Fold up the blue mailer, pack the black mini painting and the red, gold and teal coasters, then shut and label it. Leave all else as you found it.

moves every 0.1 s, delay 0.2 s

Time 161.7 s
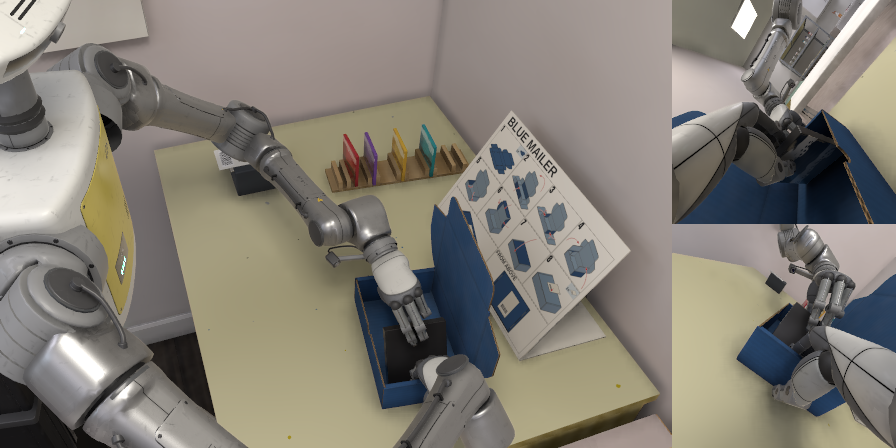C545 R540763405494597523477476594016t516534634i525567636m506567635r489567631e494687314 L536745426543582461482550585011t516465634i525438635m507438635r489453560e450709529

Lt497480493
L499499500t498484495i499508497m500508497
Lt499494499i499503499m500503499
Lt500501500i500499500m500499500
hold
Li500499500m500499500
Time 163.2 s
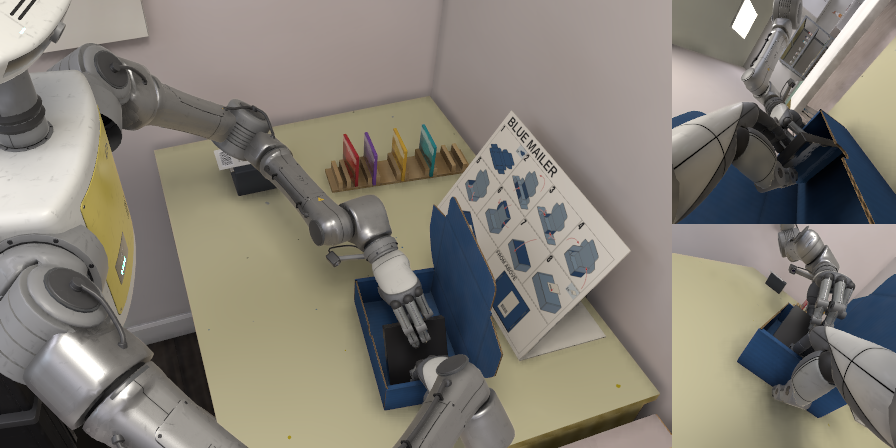C545 R540763405494597523477476594016t516534634i525567636m506567635r489567631e494687314 L536745426543582461482550585033t514476634i526427636m507427636r489456569e450709529

L498501501t499508499i500493500m500492500
L498503503t499507499i500494500
L498504505t500502499i500499500m500499500
L498506505t500503500i500497500m500498500
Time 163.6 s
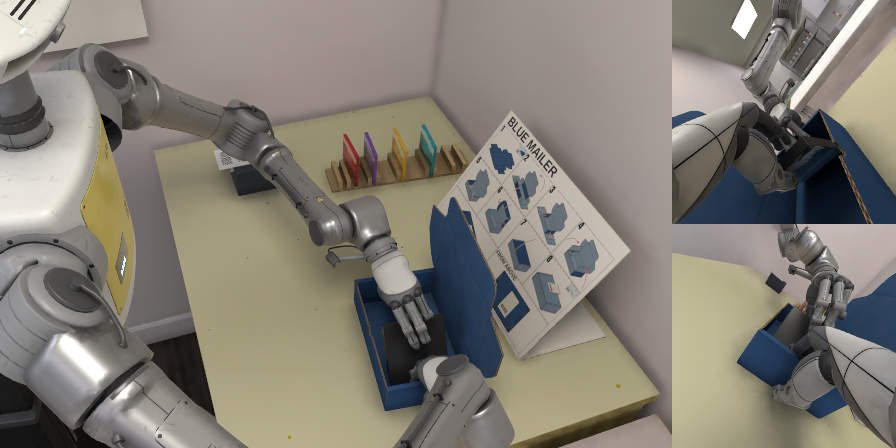C545 R540763405494597523477476594016t516534634i525567636m506567635r489567631e494687314 L536746427543582461482550585047t513484634i526420636m507420636r489456571e450708530

L498508505501500500500t499505500i500494500m500494500
L498510505503500500500t499508500i500492500m500492500
L497512505504500500500
L497514507505500501500
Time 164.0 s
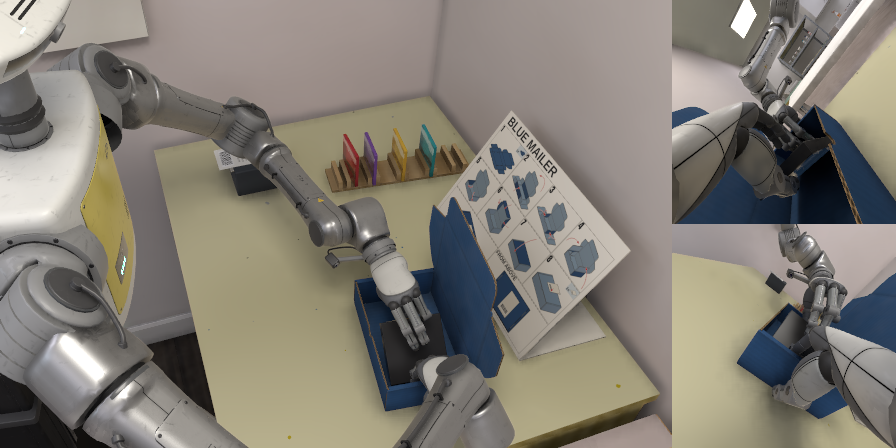C545 R540763405494597523477476594016t516534634i525567636m506567635r489567631e494687314 L536749429543582462482549586058t512489634i526415636m507415636r489456571e449708531

L497516509505500501500
L497515511505500501500t500499500
L496514511505500501500t500498500e498501501
L497509509504500501500t500497500
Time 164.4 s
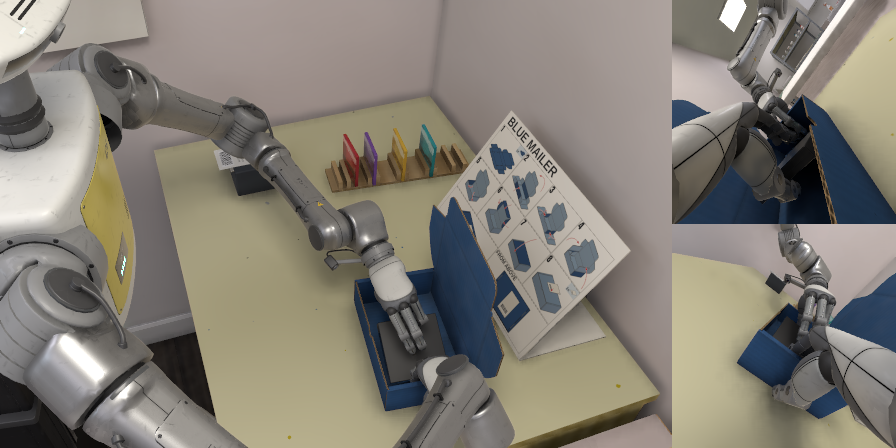C545 R540763405494597523477476594016t516534634i525567636m506567635r489567631e494687314 L535756433542585468482542589064t511493633i526412636m507412636r489456571e449708531

L497505506504500501500t501496501
L497502505504500501500
L497501505503500501500t501496501
hold
